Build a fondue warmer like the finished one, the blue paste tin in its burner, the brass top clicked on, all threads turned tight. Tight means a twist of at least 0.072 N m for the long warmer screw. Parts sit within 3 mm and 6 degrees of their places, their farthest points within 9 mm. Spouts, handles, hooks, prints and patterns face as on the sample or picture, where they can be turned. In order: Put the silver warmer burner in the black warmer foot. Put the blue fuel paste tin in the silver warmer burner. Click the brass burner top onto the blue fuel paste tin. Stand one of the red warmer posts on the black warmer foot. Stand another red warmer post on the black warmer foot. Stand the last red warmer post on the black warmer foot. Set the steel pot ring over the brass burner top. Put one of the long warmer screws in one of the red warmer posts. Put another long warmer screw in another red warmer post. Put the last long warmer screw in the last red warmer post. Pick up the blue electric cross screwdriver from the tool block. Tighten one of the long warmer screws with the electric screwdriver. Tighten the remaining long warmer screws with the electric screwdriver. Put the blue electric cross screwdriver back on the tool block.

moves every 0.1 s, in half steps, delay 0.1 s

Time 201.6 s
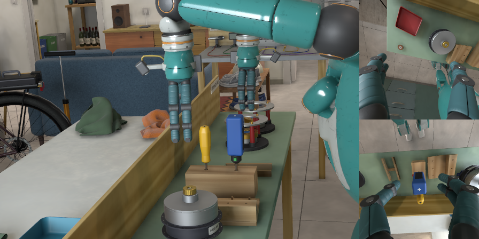C515 R541590624500600498475498403079t500451646i512547647m488547646e545542700 L497573523500600500507500600126t500575645i512426647m488426647e565531497

hold
hold
hold
hold
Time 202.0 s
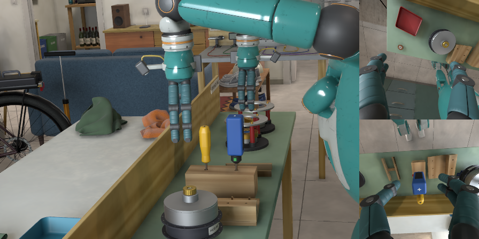C515 R541590624500600498475498403079t500451646i512547647m488547646e545543700 L497573523500600500507500600126t500575645i512426647m488426647e565531497

done
